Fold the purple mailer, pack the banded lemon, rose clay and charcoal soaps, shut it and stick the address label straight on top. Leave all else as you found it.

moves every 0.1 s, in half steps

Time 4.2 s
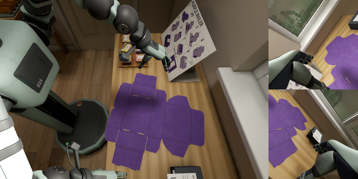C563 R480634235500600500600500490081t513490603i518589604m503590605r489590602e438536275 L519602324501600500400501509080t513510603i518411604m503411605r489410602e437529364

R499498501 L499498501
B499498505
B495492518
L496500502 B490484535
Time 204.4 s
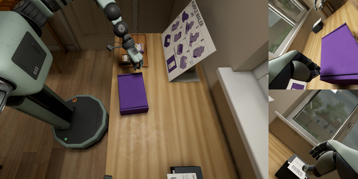C563 R520639225564573526575434502032t513517605i517562605m504562605r490562602e420580219 L503643356510599490434514573000t511466603i518460605m503459605r489458602e443574431

R521566498502498474500
R521562501504496476500
R521554504505496480500
R521544504504496484500
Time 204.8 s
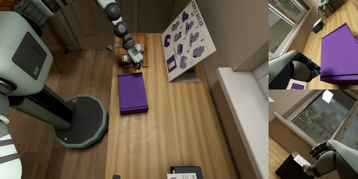C563 R525651224574561529563422502032t513517605i517562605m504562605r490562602e430601224 L503643356509599490434514573000t511466603i518460605m504459605r489458602e443574431

R519530504504496490500
R511518502504498493500 Lt500498499
R517504514501496493500
R517502514501494493500e500586547
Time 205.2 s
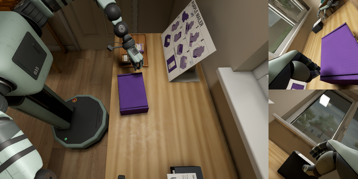C563 R530655225577555532557418502032t513517605i517562605m504562605r490562602e433618231 L503643356509599490434514573000t511466603i518460605m504459605r489458602e443574431

R511510500501500496500e497588552
R505512486e500572552
R504506490501502499500e510540545 Li501498501
R503502494503498497500e512516528
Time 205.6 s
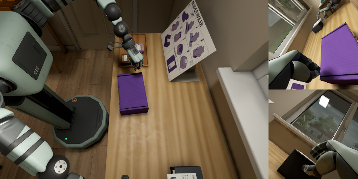C563 R533658224578553533556417502032t513517605i517562605m504562605r490562602e433631241 L503643356509599490434514573000t511466603i518460605m504459605r489458602e443573431

R503506497504498498500
R506498503503496497500
R506490505501496496500e497490489 Li499501500
hold
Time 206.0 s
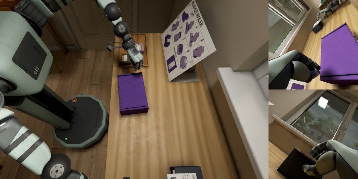C563 R534659224578551537555416502032t513517605i517562605m504562605r490562602e433631241 L503643356509599490434514573000t512466603i519458606m504459605r489458602e443573431

hold
hold
Rt500504500i500497500m500497500r500496500
Rt500506500i500496500m500495500r500495500 Lt500498500i500502500
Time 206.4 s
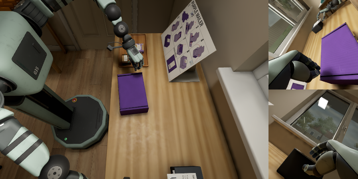C563 R534659224578551537554416502029t513519605i517560605m504561605r490561602e433631240 L503643356509599490434514573000t511466603i518458605m504459605r489458602e443573431

Ri500495500r500495500
Rt500505500i500496500m500495500r500495500
Rt500504500i500496500m500495500r500495500 Lt500497499
Rt500504500i500496500m500495500r500495500
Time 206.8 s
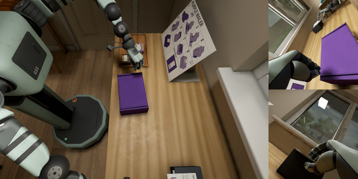C563 R534659224578551537554416502017t513525605i517555605m504554605r490554602e433631240 L503643356509599490434514573000t511466604i518459605m504459605r489458602e443573431

Rt500505500i500495500m500495500r500495500
R497496503t500505500i500495500m500495500r500499500
Rt500505500i500495500m499500500
Rt500505500i500495500
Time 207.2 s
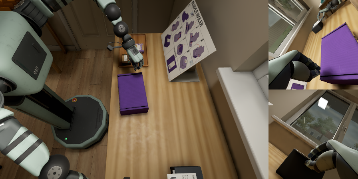C563 R534658224578551537554416502008t513530605i517549605m503552606r490553603e433631241 L503643356509599490434514573000t511466603i519459605m504459605r489458602e443573431

Rt500505500i500495500
Rt500505500i500495500
Rt500503499i500498499m501498499r500499500
Rt500507497i500495498m501497499r500498499
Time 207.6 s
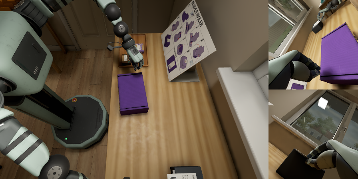C563 R534658224578551537554416502003t513534605i518548606m503552605r490553603e433631241 L503643356509599490434514573000t511466603i519459605m504459605r489458602e443573431

R496486504t501509496i500493497m501495499e492490482
R490468505t501510497i499492498m500495499r500498499e476472453
R482448502t501508497i499491497m500496499e465442426
R473430499t501509497i499491497e458422419
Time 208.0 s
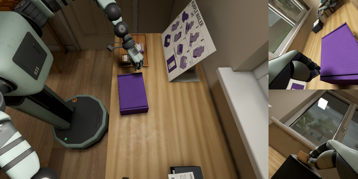C563 R532651224578551536554416502000t513538603i517546606m504549605r490551602e428624231 L503643356509599490434514573000t511466603i519459605m504459605r489458602e443574431

R467424500t502509496m500497499e453420428
R465426505t502510496i500491496
R465438525t502511495i500490496
R468450558503498500500t502512495m500496499r500499500
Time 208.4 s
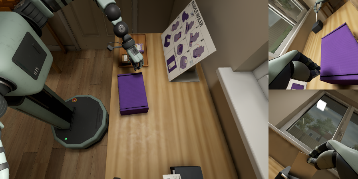C563 R526638226578551536554416501000t513538603i519545605m503549605r490551602e417608218 L503643356509599490434514573000t511466603i519459605m504459605r489458602e443574431

R470464576t502513494m500496498
R477476574503498500500t503514494i498489495m500495498
R481486567t503515493r500499500
R483490561503498497500i498488495
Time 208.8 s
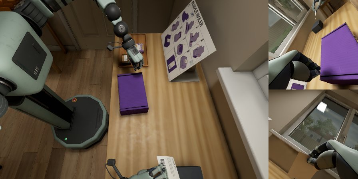C563 R521634241578550538554416500000t513538603i518545605m503548605r490550602e412603214 L503643356509599490434514573000t511466603i519459605m504459605r489458602e443574431

R479492569r500499500
R472494586504500498500r500499500
R466496600
R465498604504500498500e510516507
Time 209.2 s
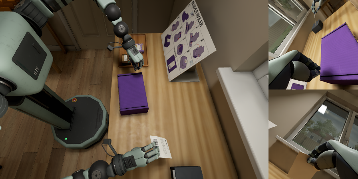C563 R516633259578548539553415498000t513538603i519545605m503548605r490549602e412603214 L503643356509599490434514573000t511466603i519459605m504459605r489458602e443574431

R464498606504500498500
R462498607506500500500
R464498609
R465498610504500498500
